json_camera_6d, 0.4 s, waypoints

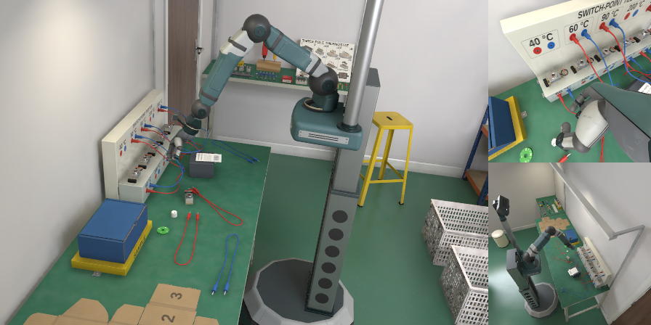R -281 -1 1729, -24 94 -24, -49 10 87, 15, tips 17 26 107, 17 68 108, 7 43 74. Base. Camera 1824, 8 -88 -47
{"arm": {"position": [-0.281, -0.001, 1.729], "rotation": [-0.840, -0.325, -0.435, -0.487, 0.096, 0.868], "gripper": 0.015, "thumb": [0.017, 0.026, 0.107], "index": [0.017, 0.068, 0.108], "middle": [0.007, 0.043, 0.074]}, "base": [0.000, 0.000, 0.000]}

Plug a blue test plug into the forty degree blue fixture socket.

{"arm": {"position": [-0.213, 0.104, 1.625], "rotation": [-0.535, -0.231, -0.812, -0.841, 0.063, 0.537], "gripper": 0.014, "thumb": [0.017, 0.026, 0.106], "index": [0.017, 0.068, 0.108], "middle": [0.007, 0.043, 0.074]}, "base": [0.000, 0.000, 0.000]}
